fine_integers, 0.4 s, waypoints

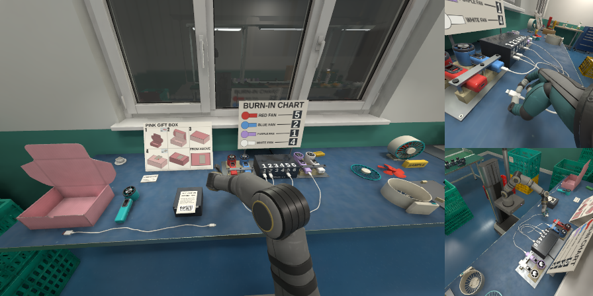R 570 60 57, 57 1 -82, 1 -100 0, 3, tips 16 28 91, 17 47 92, 6 38 52. Base. Camera 29 155 617, 85 -4 -53, -4 -100 0
56996,5968,5663,-29931,-178,-9463,275,1599,2755,9051,1726,4740,9193,554,3840,5201,0,0,0

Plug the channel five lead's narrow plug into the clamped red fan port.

59994,5837,4663,-30416,-269,-8368,22,1699,3755,8551,1726,3740,8594,557,3745,5284,-10,32,0
